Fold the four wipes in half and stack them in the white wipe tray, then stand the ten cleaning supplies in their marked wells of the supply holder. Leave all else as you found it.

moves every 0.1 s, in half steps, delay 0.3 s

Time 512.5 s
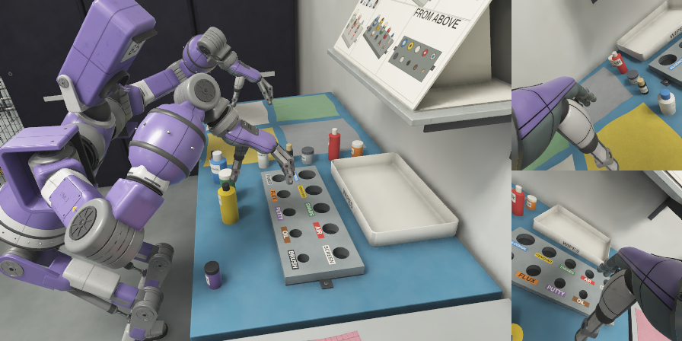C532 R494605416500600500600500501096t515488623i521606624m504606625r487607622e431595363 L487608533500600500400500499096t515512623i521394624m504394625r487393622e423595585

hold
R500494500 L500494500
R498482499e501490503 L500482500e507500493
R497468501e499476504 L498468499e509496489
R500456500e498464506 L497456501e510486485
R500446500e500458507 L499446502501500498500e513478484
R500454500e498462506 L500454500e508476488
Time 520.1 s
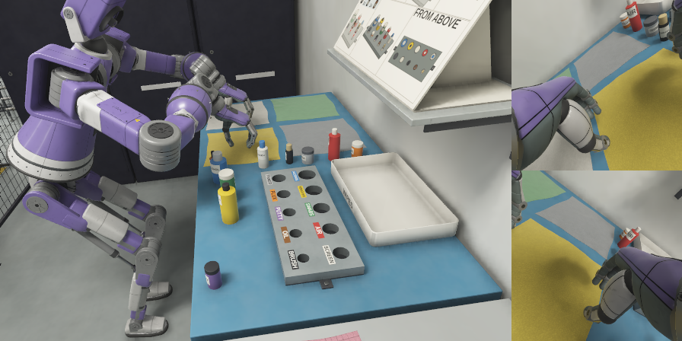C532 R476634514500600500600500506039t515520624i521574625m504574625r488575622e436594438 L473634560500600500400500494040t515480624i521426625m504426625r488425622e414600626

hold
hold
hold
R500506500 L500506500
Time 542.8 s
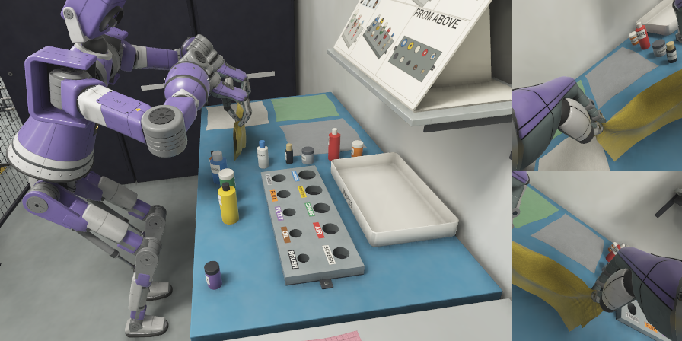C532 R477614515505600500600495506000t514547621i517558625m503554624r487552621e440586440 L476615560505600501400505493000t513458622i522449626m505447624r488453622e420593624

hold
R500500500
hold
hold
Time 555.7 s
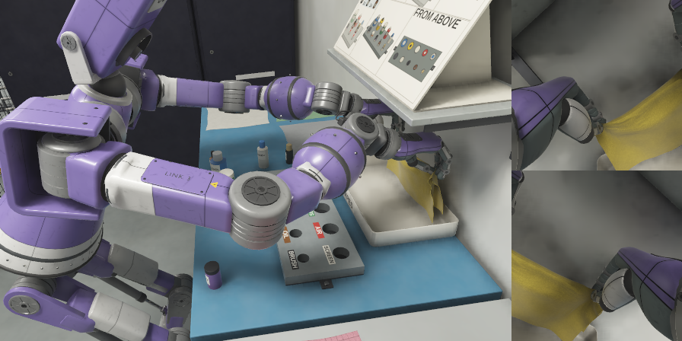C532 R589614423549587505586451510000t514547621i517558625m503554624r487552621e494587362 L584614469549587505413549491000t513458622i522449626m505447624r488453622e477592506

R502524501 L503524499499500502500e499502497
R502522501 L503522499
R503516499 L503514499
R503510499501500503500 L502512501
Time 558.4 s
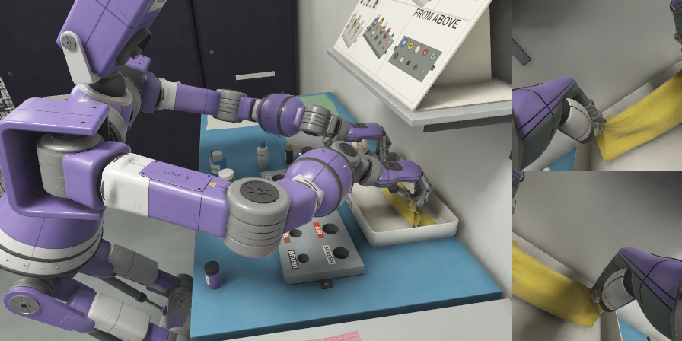C532 R579631422545589505589455509000t514547621i517558625m503554624r487552621e493585357 L575631468544590505411544490000t513458622i522449626m505447624r488453622e471600510

R475524498498500506500e497502493 L475524498499500504500
R477522499498500506500e497504493 L477522499498500506500
R479520498501500506500e497504493 L479520498498500506500
R485516497499500504500 L484516499499500504500
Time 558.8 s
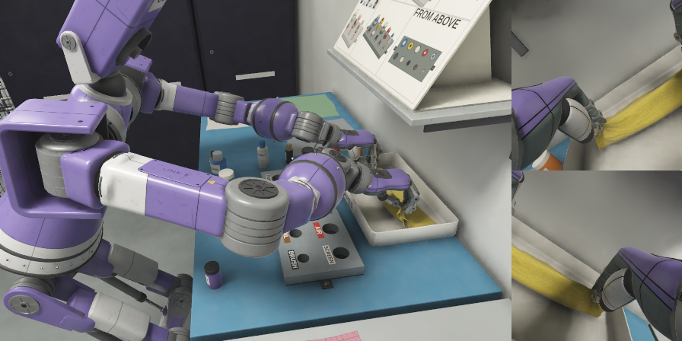C532 R573636422542591504590458510000t514547621i517558625m503554624r487552621e492583355 L569636467541591504409541490000t513458622i522449626m505447624r488453622e468603512

R488512499 L489510498501500503500
R493508500501500503500 L494506498501500503500
hold
hold
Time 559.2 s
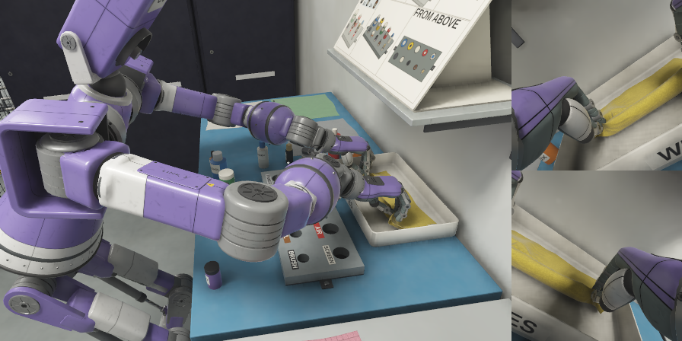C532 R569640421539592504592461510000t514547621i517558625m503554624r487552621e492584353 L564640467538592504408538490000t513458622i522449626m505447624r488453622e467605513

hold
Ri503479491 L499502502t506471484i496525487
Rt504515492i503486494m501498498r500505501 Lt505481491i498515493m499503498r499494501
R497500501t501493501i502501499m501509501r500512501 L497500501t503502499i499496499m499491500r500487501
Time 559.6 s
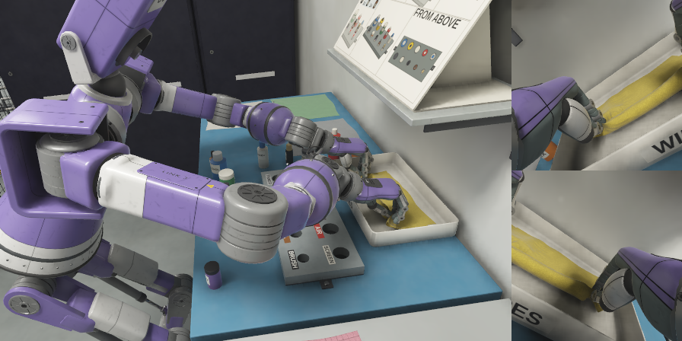C532 R568641421537593504592463510000t514547621i517558625m503554624r487552621e492584353 L563641466537593504408537490000t513458622i522449626m505447624r488453622e466605513

R496498499499500502500t498477503i499512500m501515502r500516500 L497500501t502518502i499482500m499483501r499478500
Rt498474504i500513501m500517503r500511499 Lt503522503i500481500r500483499
Rt499479503i501512501m500511501r500509499 L497500501499500502500t502520503i500482499m500489501r501490499
R497500501t499492501i500504500r500506500 Lt500508501i500493499r501494500
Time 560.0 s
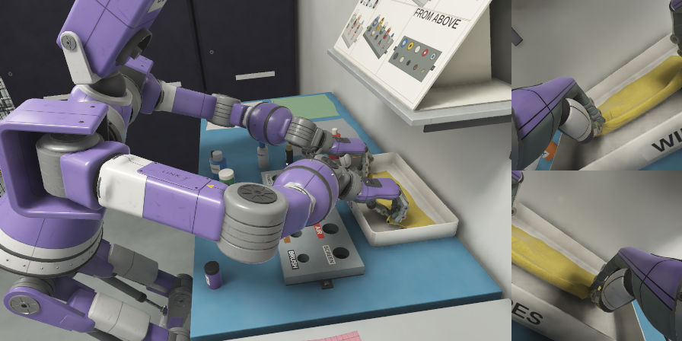C532 R568641421537593504592463510000t516545621i520559625m504557623r487559622e492584353 L563641466537593504408537490000t512457621i521446626m504443624r487445623e466605514

R497500501499500502500m500501500 Lt500501500
R496496499t500501500 L496496499r500498500
R493488500 L491488499i500501501
R487478498501500503500 L486478500501500503500
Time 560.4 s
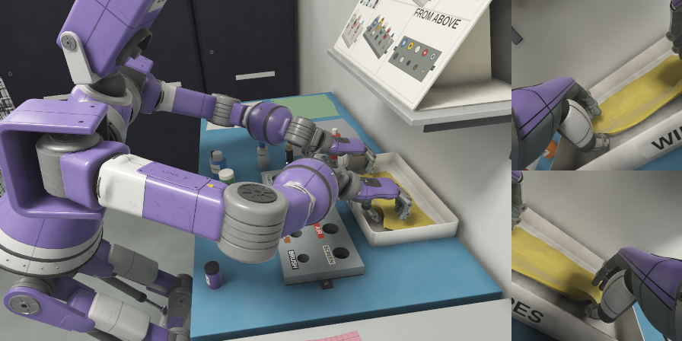C532 R567641421536593504593463510035t515522624i521571625m504571625r487571621e492584353 L562641467536593504407536490035t515479624i521428625m504429625r488430622e466605514

R481468497499500504500 L479470498499500504500
R476464496499500504500 L476464496499500504500
R473464497499500504500 L476462496499500504500
R475462498499500504500 L475462498499500504500e502478516
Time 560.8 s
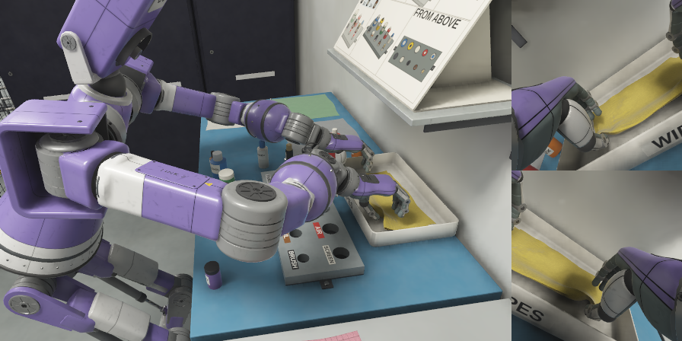C532 R565638421535594503593465510033t515523624i521571625m504571625r487572622e491583352 L560638467535594504407535490034t515477624i521429626m504429625r488429622e466605515

R474464500499500504500 L475464498499500504500
R475464498499500504500 L475466498499500504500
R476468496499500504500 L477468499499500504500
R482474498 L482474498
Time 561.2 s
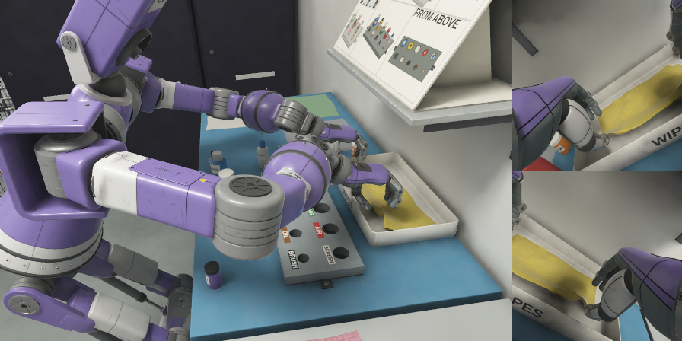C532 R559630420532595503594468510033t515523624i521571625m504571625r487572622e491578348 L554630466532595503406532490034t515477624i521429626m504429625r488429622e465601518

R488486499 L489484498501500503500
R496492499499500502500 L496492499
hold
hold
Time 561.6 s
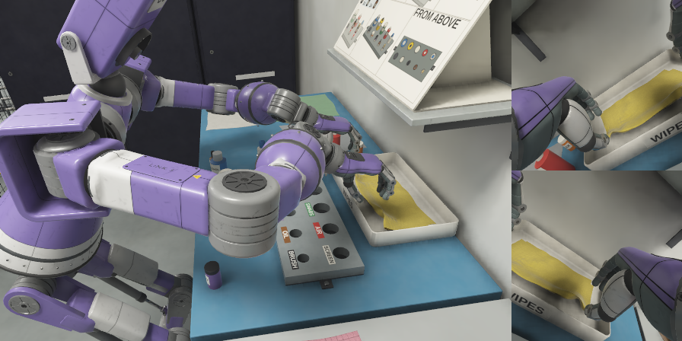C532 R555624420530595503595470510033t515523624i521571625m504571625r487572622e490574346 L550624465530595503405530490034t515477624i521429626m504429625r488429622e465598520

hold
R496490499501500506500t500494500i500506500m500506500r500505500 L494490498498500506500t500506500i500494500m500495500r500494500
R488478499499500512500t500489500i500511500m500511500r500511500 L488478499499500512500t500511500i500489500m500489500r500488500
R482462498500500519500t500484500i500516500m500516500r500514500 L482462498500500519500t500516500i500484500m500484500r500484500
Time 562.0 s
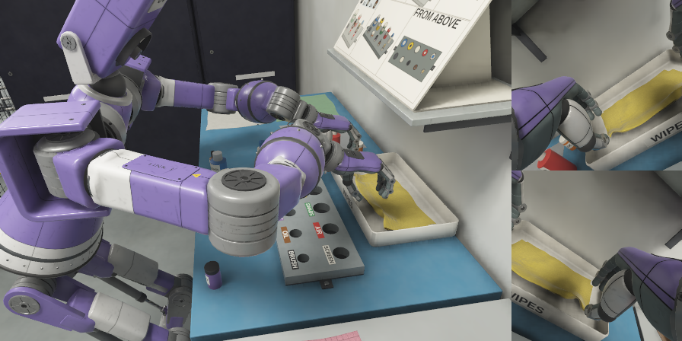C532 R554623420529596503595470510033t515523624i521571625m504571625r487572622e490573345 L550623465529596503405529490034t515477624i521429626m504429625r488429622e465598520

R477454499498500525500t500482500i500517500m500517500r500516500 L476454496498500525500t500518500i500483500m500483500r500484500
R474450495497500527500t500481500i500516501m500518500r500517500 L473448497497500527500t500518500i500482500m500482500r500482500
R473452497498498525500t500485500i500514500m500515500r500514500 L475452498497500527500t500515500i500486500m500486500r500485500e519458493
R478460497500500522500r500510500 L479458498497500522500
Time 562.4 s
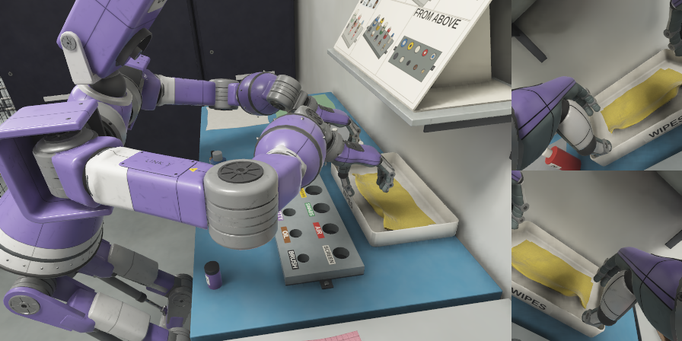C532 R551617419519598502598480510058t515510625i521584625m504584626r487584622e490570345 L546618465519598502402519489059t515490624i521416626m504416625r488415622e467595520

R487470498499500516500 L486468500499500516500
R494486498499500509500 L491486499
hold
R500500500
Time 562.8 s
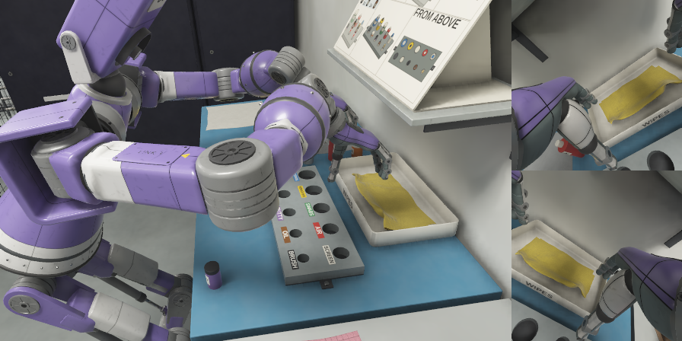C532 R545608419503600501599497511093t515493624i521600625m504601626r487600622e490562345 L541608464502600500401502489093t515507624i521399626m504400626r488399622e471587518

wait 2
B500502500
B500505500
B500508500
L501500503 B501511500
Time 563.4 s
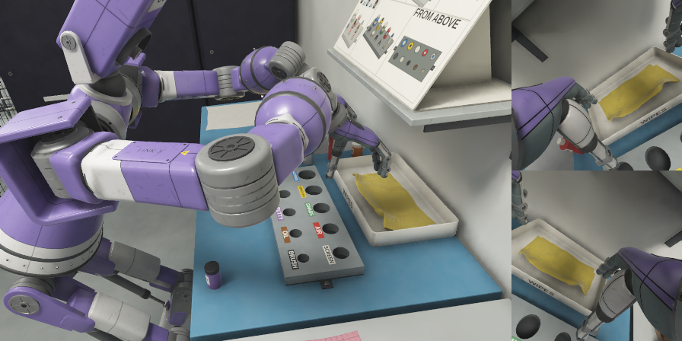C532 R545607419500600501599500511093t515493624i521601625m504601626r487601622e490561346 L540607464500600500401500489093t515507624i521399626m504399626r488398622e472586518

B501514500
B501517500
B501520500
B501523500
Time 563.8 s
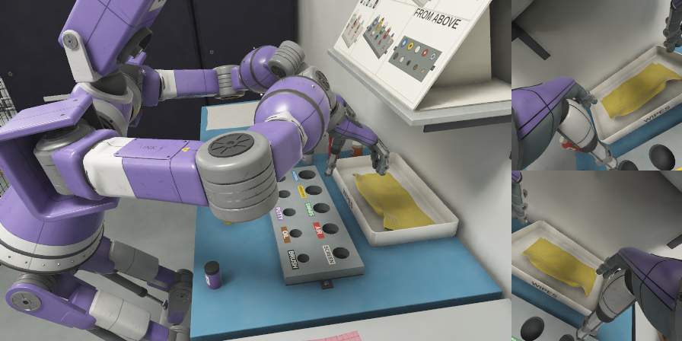C532 R545607422500600501599500511093t515493624i521601625m504601626r487601622e490561349 L540607467500600500401500489093t515507624i521399626m504399626r488398622e472586521

B501525500
B501528500
B501530500
B501533500
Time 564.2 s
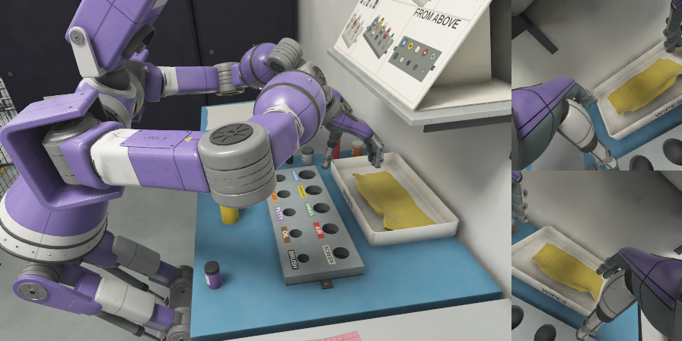C532 R544607430500600501599500511093t515493624i521601625m504601626r487601622e489561357 L539607476500600500401500489093t515507624i521399626m504399626r488398622e471586529

B501534500
B502536500
B502537500
B502538500
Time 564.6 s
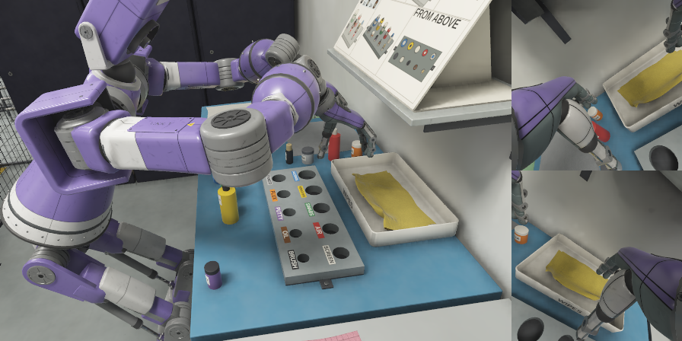C532 R543607443500600501599500511093t515493624i521601625m504601626r487601622e488561370 L538607488500600500401500489093t515507624i521399626m504399626r488398622e470586542

B501539500
B501541500
B502540500
B502540500
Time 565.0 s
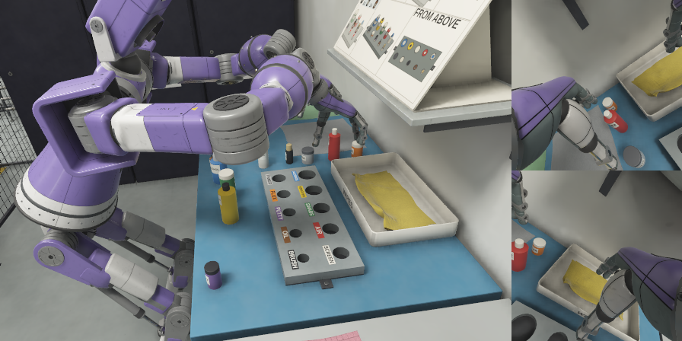C532 R542607458500600501599500511093t515493624i521601625m504601626r487601622e487561385 L537607504500600500401500489093t515507624i521399626m504399626r488398622e469586558

B502539500
B502539500
B502539500
B501539500
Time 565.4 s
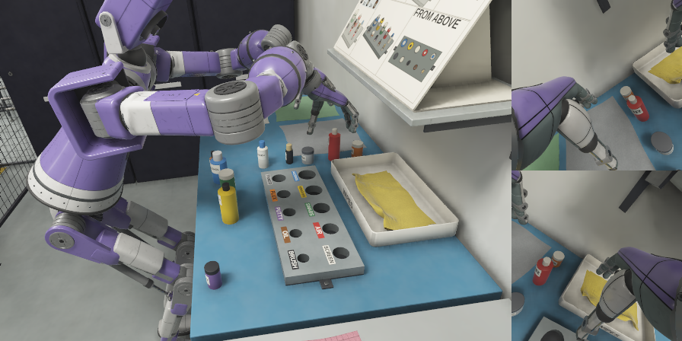C532 R541607476500600501599500511093t515493624i521601625m504601626r487601622e486561403 L536607521500600500401500489093t515507624i521399626m504399626r488398622e468586575

B501537500
B501535500
R499500497 B502533500
B502531500
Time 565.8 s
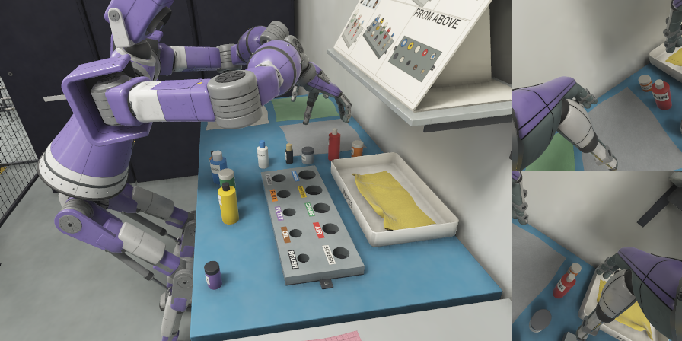C532 R540607490500600501599500511093t515493624i521601625m504601626r487601622e485561419 L535607536500600500401500489093t515507624i521399626m504399626r488398622e467586592

B501530500
B501527500
B501525500
B501522500
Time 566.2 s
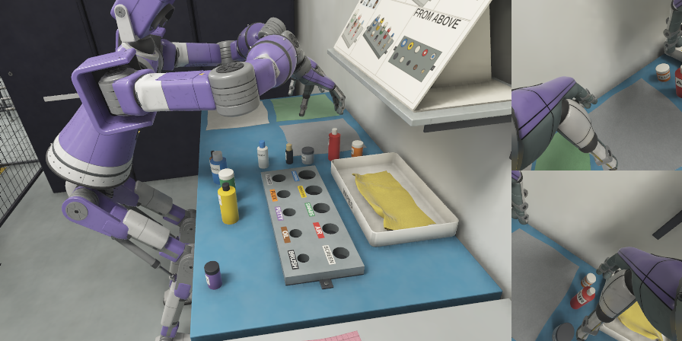C532 R539607506500600501599500511093t515493624i521601625m504601626r487601622e484561434 L534607552500600500401500489093t515507624i521399626m504399626r488398622e466586606

B501519500
B501516500
B500513500
B500510500
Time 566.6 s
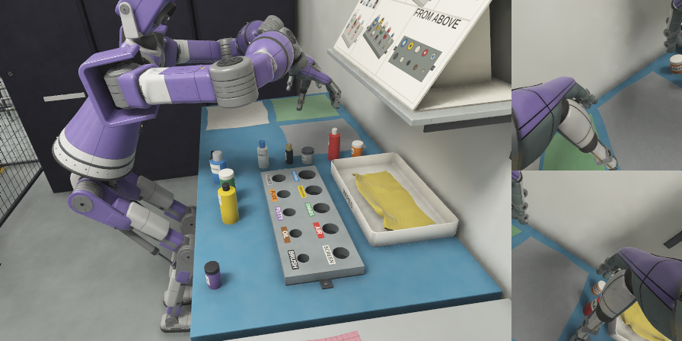C532 R538607516500600501599500511093t515493624i521601625m504601626r487601622e483561444 L533607562500600500401500489093t515507624i521399626m504399626r488398622e465586617

B500507500
hold
hold
hold
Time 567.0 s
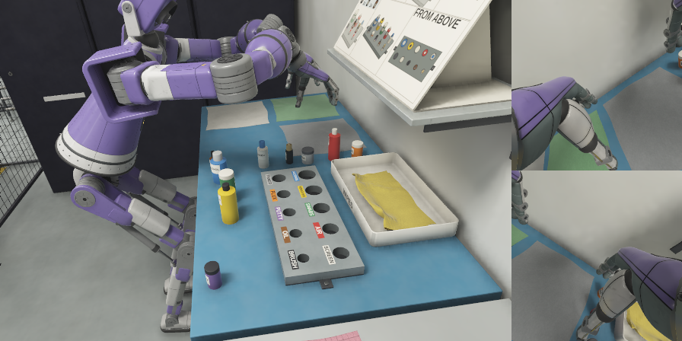C532 R538607523500600501599500511093t515493624i521601625m504601626r487601622e483561450 L533607569500600500401500489093t515507624i521399626m504399626r488398622e465586622

hold
hold
R503506499 L503506499
R508514498 L508512498
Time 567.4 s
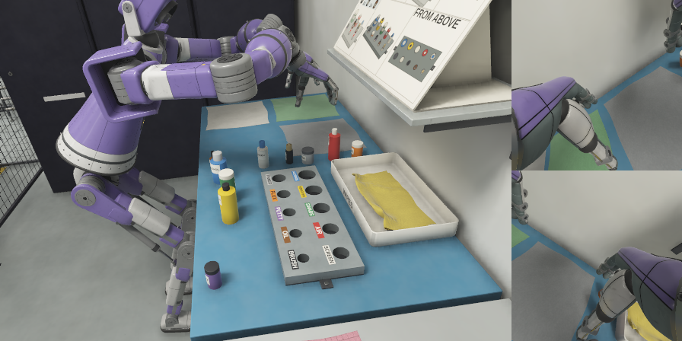C532 R538607524500600501599500511093t515493624i521601625m504601626r487601622e483561451 L533607570500600500401500489093t515507624i521399626m504399626r488398622e465586623

R517526497 L515526496
R522536495 L521536494
R526546493 L524548492
R526552493498498499500 L526554493
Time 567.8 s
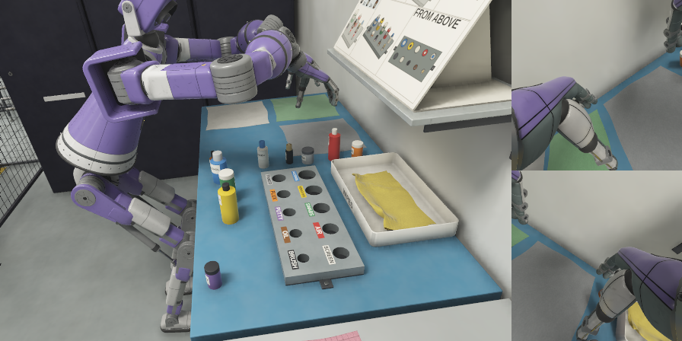C532 R538608524500600501599500511093t515493624i521601625m504601626r487601622e483562451 L533608569500600500401500489093t515507624i521399626m504399626r488398622e465586623

R525556495 L523556494499498497500
R521556497 L519556496
R517558497 L517558497
R513560499 L513560499
